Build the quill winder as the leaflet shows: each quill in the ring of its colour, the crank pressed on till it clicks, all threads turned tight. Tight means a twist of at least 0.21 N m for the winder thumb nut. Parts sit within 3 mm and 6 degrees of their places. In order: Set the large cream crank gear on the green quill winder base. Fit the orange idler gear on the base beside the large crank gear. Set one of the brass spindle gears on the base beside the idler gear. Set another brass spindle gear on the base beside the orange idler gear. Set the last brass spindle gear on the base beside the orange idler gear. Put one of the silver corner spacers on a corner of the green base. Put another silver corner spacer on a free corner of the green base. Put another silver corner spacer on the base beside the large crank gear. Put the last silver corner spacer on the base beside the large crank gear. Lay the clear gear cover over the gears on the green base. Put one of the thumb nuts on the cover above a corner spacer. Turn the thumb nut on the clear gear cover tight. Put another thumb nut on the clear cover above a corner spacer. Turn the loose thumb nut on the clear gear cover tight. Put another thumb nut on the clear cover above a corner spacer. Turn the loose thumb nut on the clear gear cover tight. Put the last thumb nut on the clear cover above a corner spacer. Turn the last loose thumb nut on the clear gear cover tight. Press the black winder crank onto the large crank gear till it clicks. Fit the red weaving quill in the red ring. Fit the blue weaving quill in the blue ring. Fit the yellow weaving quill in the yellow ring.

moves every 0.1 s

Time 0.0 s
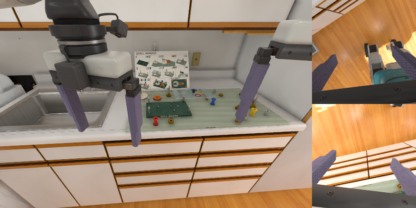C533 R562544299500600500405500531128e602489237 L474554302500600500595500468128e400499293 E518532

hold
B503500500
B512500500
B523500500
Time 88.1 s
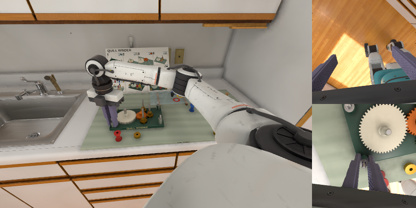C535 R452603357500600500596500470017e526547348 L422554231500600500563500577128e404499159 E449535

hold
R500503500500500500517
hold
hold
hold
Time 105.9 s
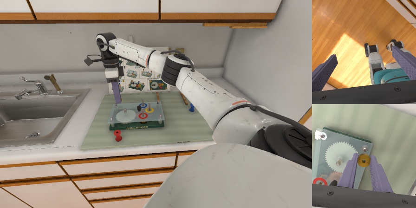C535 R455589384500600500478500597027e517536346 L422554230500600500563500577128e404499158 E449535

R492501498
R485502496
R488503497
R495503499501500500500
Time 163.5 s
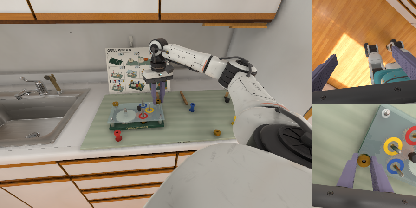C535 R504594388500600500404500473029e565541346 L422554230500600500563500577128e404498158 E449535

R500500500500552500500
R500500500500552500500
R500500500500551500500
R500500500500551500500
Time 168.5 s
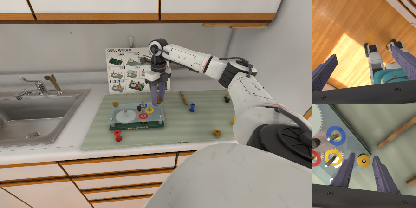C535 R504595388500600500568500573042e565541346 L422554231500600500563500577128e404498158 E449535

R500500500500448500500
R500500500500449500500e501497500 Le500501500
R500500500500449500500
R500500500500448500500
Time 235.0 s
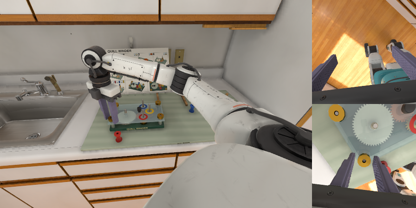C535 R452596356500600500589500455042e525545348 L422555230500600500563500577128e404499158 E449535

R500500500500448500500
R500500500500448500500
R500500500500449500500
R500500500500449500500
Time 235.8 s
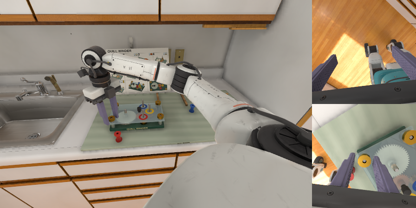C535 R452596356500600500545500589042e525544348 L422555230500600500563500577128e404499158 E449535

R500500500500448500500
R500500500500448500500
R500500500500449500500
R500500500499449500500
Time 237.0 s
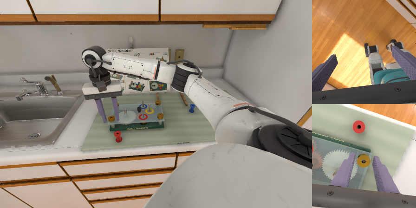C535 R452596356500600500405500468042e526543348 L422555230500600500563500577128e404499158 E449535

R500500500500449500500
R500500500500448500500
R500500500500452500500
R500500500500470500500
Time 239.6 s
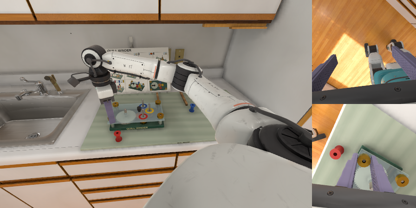C535 R452595356500600500455500590029e526542348 L422554230500600500563500577128e404499158 E449535

R499500499500551500500
R499500500500552500500
R499500500500552500500
R499500500500552500500
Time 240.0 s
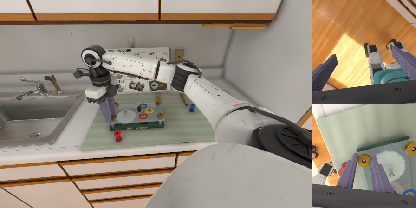C535 R452595356500600500541500591029e525543348 L422554230500600500563500577128e404499158 E449535

R499500500500552500500
R499500500500551500500
R499500500500551500500
R499500500500552500500
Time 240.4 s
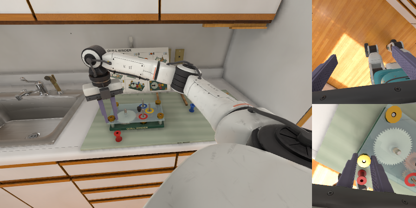C535 R452595356500600500589500545029e525544348 L422554230500600500563500577128e404499158 E449535

R499500500500552500500
R499500500500552500500
R499500500500552500500
R499500500500551500500
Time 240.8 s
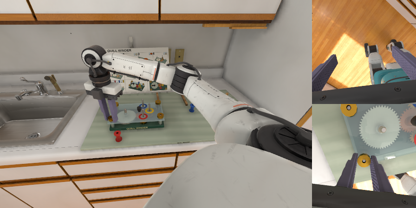C535 R452595356500600500591500459029e525545348 L422554230500600500563500577128e404499158 E449535

R499500500500551500500
R500500500500552500500
R500500500500552500500
R500500500500540500500
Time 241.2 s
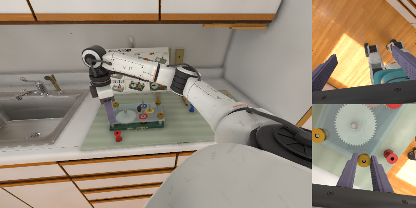C535 R452595356500600500538500407029e525546348 L422554230500600500563500577128e404499158 E449535

R500500500500519500500
hold
hold
R500500500500500500513
hold
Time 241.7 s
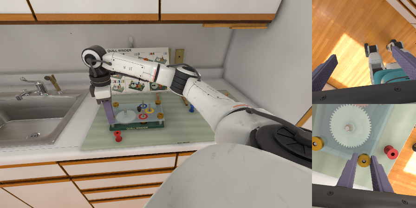C535 R452595356500600500529500404029e525546348 L422554230500600500563500577128e404499158 E449535

hold
hold
R500500500500496500500
R500500500500478500500
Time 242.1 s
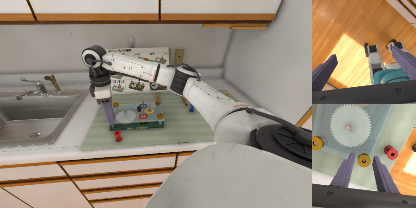C535 R452595356500600500531500405042e525546348 L422554230500600500563500577128e404499158 E449535

R500500500500459500500
R500500500500450500500
R500500500500449500500
R500500500500449500500
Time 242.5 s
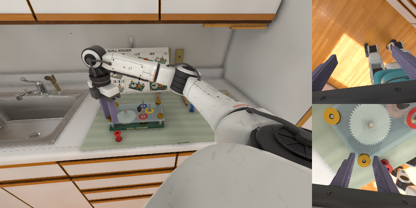C535 R452595356500600500579500439042e525545348 L422554230500600500563500577128e404499158 E449535

R500500500500448500500
R500500500500448500500
R500500500500449500500
R500500500500449501500
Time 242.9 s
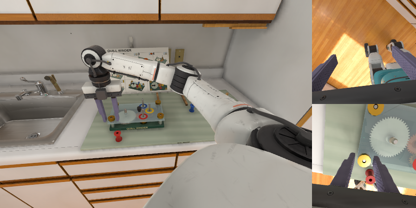C535 R452595356500600500598500522042e525545348 L422554230500600500563500577128e404499158 E449535

R500500500500448501500
R500500500500448500500e501496500
R500500500500448500500
R499500500500449500500
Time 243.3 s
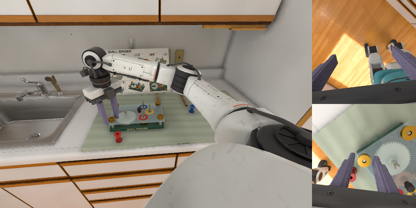C535 R452597356500600500553500585042e525545348 L422556231500600500563500577128e404499158 E449535

R500501500500449500500
R500500500500448500500
R501500500500448500500
R500499500500449500500
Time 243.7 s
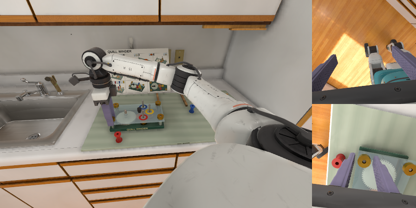C535 R452597356500600500477500597042e525544348 L422556230500600500563500577128e404499158 E449535

R500499500500449500500
R500500500500448500500
R500500500500448500500
R500500500500449500500
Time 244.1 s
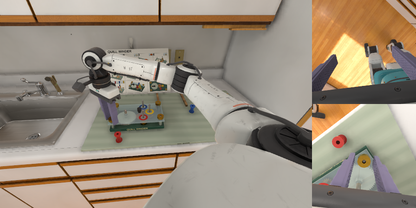C535 R452597356500600500415500553042e525544348 L422556230500600500563500577128e404499158 E449535

R500500500500449500500
R500500500500448500500
R500500500500448500500
R500500500500449500500
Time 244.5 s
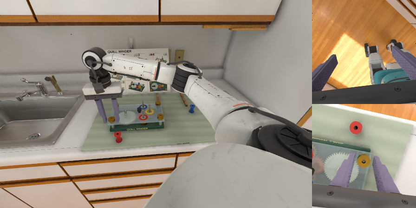C535 R452597356500600500401500487042e526543348 L422556230500600500563500577128e404499158 E449535

R500500500500449500500
R500500500500448499500
R500500501500452499500
R500500500500470500500
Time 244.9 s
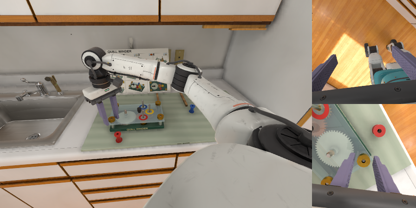C535 R452597356500600500438500421042e525543348 L422556230500600500563500577128e404499158 E449535

R500500500
hold
hold
R500500500500500500460
R500500500500500500460
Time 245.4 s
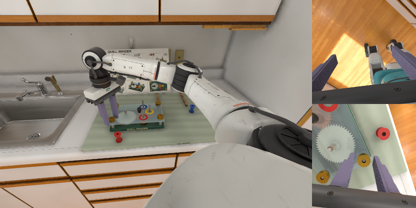C535 R452597356500600500453500412042e526543348 L422556230500600500563500577128e404499158 E449535

R500500500500500500460
hold
R500500499500500500471
hold
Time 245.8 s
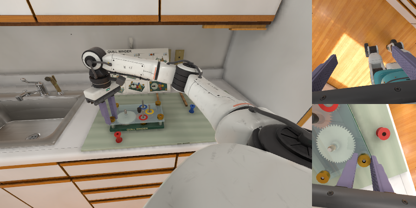C535 R452597356500600500453500412029e526543348 L422556230500600500563500577128e404499158 E449535

R500500499500503500500
R500500500500521500500
R500500499500541500500
R500500499500550500500
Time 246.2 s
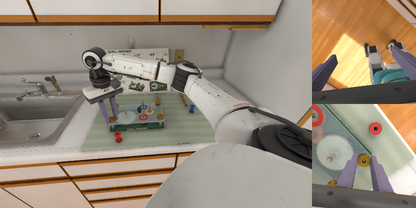C535 R452597356500600500421500438029e526543348 L422556230500600500563500577128e404499158 E449535

R500500499500551500500
R500500499500551500500
R500500499500551500500
R500500499500550500500
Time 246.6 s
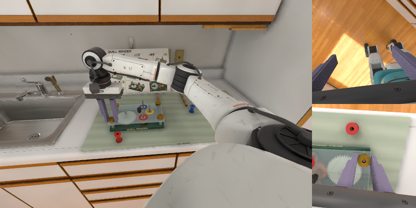C535 R452597356500600500401500511029e525544348 L422556230500600500563500577128e404499158 E449535

R499500499500550500500e500498500
R499500499500551500500
R499500499500551500500
R499500499500551500500
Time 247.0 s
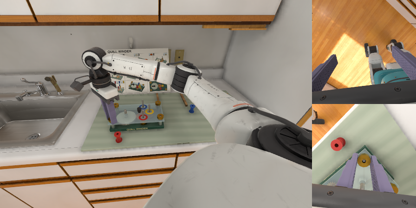C535 R452597356500600500436500577029e525544348 L422556230500600500563500577128e404499158 E449535

R499500499500551500500
R499500499500551501500
R499500499500551501500
R499500500500551500500
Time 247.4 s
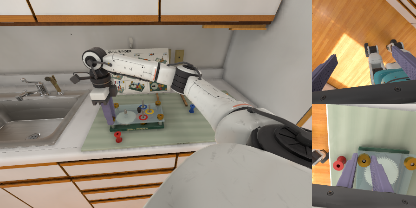C535 R452597356500600500509500600029e525545348 L422556230500600500563500577128e404499158 E449535

R499500500500551500500
R499500500500551500500
R499500500500551500500
R499500500500551500500
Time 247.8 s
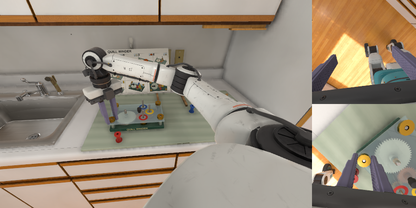C535 R452597356500600500576500565029e525545348 L422556230500600500563500577128e404499158 E449535

R499500500500551500500
R499500500500551500500
R499500500500551500500e499499500
R499500500500551500500
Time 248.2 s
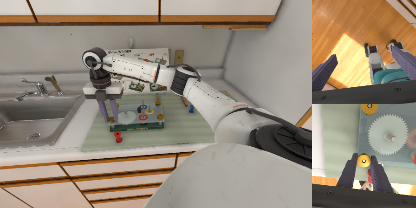C535 R452597356500600500600500503029e525546348 L422556230500600500563500577128e404499158 E449535

R499500500500550500500
R500500500500550500500
R500500500500551500500
R500500500500552500500
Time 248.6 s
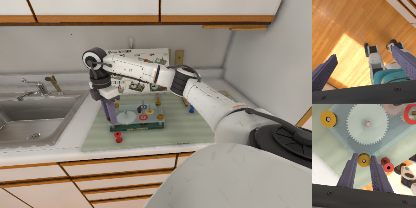C535 R452597356500600500567500426028e525547348 L422556230500600500563500577128e404499158 E449535

R500500500500548500500
R500500500500530500500
hold
R500500500500503500500
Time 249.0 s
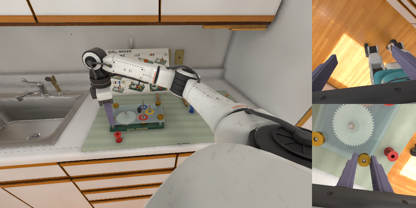C535 R452597356500600500537500407028e525548348 L422556230500600500563500577128e404499158 E449535

hold
hold
R501500500500501500513
hold
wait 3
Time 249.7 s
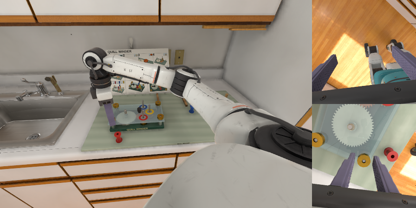C535 R452597356500600500536500407041e525548348 L422556230500600500563500577128e404499158 E449535

hold
R500498500
R502489501
R507477503e505487502
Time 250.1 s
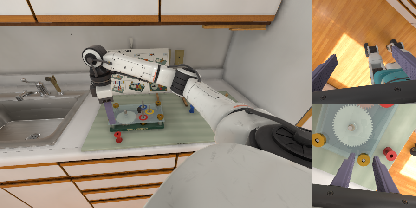C535 R453593356500600500536500407041e525547348 L422556230500600500563500577128e404499158 E449535

R519471509499499502500e521479505 Le501502501
R532472514498498503500e534483506
R541478517498497504500e543492504
R545486518498497504500
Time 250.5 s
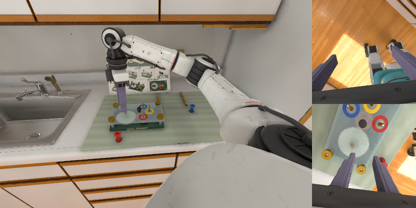C535 R468582363494600498539500408041e538539350 L422555230500600500563500577128e404499158 E449535

R546491518499497503500
R547493518499497502500
R548497518499497500500
R548499519500496499500
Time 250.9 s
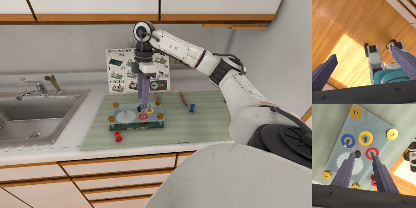C535 R489579371492600497544500410041e558539348 L422555231500600500563500577128e404499158 E449535

R548501518500496499500
R549503518500496498500
R550505518501496497500
R549507517502496497500
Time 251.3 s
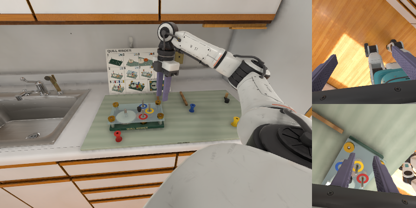C535 R511581378495600497549500413041e572540344 L422555230500600500563500577128e404499158 E449535

R549508517502496497500
R549509517502496496500
R550510517503496495500
R550511517503496495500
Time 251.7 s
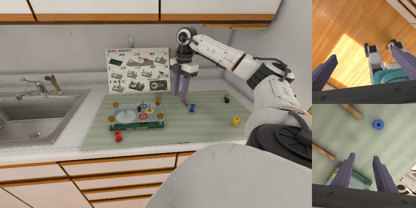C535 R533585386500600500555500416041e584540337 L422555230500600500563500577128e404499158 E449535

R549510517503496496500
R549509517503496496500
R549509517504496495500
R549509518504497495500
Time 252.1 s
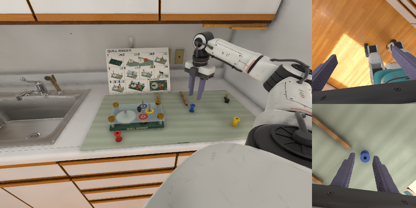C535 R555589393507600505560500420041e593539331 L422555230500600500563500577128e404499158 E449535

R550508518503497495500
R550508517503497496500
R550507517504497496500
R550506518505497495500
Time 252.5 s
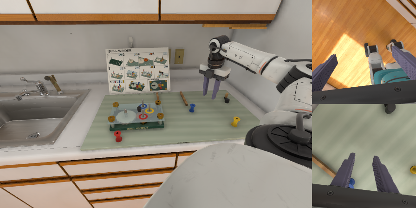C535 R577593401512599510563500423041e598537326 L422555230500600500563500577128e404499158 E449535

R550505518505497495500
R549505518504497495500
R549505518504497495500e503501498
R548505517504498496500e502503498
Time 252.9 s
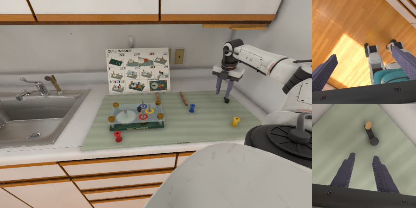C535 R599595408519597516567500426041e600537324 L422555230500600500563500577128e404499158 E449535

R541504515504498497500
R530503511503499497500
R515501506
R504500502501500499500
